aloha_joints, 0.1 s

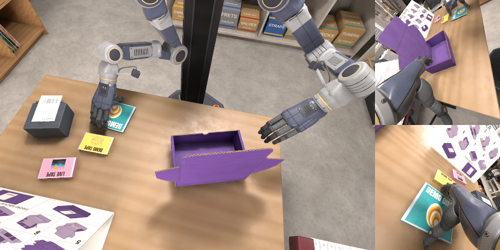R joints 73 -15 -22 124 17 -78 -34, 329 -363 773, 4 0 -100, 95 -30 4, 96, tips 15 -30 112, 21 122 114, 4 124 114, -12 124 111, -29 117 92. L joints 60 57 -60 93 84 -93 -45, 461 233 901, -2 0 -100, -35 94 0, 96, tips 15 36 106, 21 -130 107, 4 -130 108, -13 -131 104, -30 -124 85. Torso joints 517. Base. Camera 786 -120 1475, -50 6 -86, 3 100 5
[1.046, 0.994, -1.054, 1.629, 1.461, -1.618, -0.793, 1.00, 0.015, 0.036, 0.106, 0.021, -0.130, 0.107, 0.004, -0.130, 0.108, -0.013, -0.131, 0.104, -0.030, -0.124, 0.085, 1.269, -0.256, -0.387, 2.172, 0.290, -1.368, -0.590, 1.00, 0.015, -0.030, 0.112, 0.021, 0.122, 0.114, 0.004, 0.124, 0.114, -0.012, 0.124, 0.111, -0.029, 0.117, 0.092, 0.517, 0.000, 0.000, 0.000]

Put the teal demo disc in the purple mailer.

[1.046, 0.993, -1.054, 1.629, 1.461, -1.619, -0.793, 1.00, 0.015, 0.037, 0.106, 0.021, -0.131, 0.107, 0.004, -0.130, 0.108, -0.013, -0.131, 0.104, -0.031, -0.125, 0.084, 1.267, -0.274, -0.378, 2.154, 0.292, -1.335, -0.611, 1.00, 0.015, -0.022, 0.117, 0.021, 0.109, 0.122, 0.004, 0.111, 0.122, -0.012, 0.111, 0.120, -0.028, 0.106, 0.101, 0.517, 0.000, 0.000, 0.000]
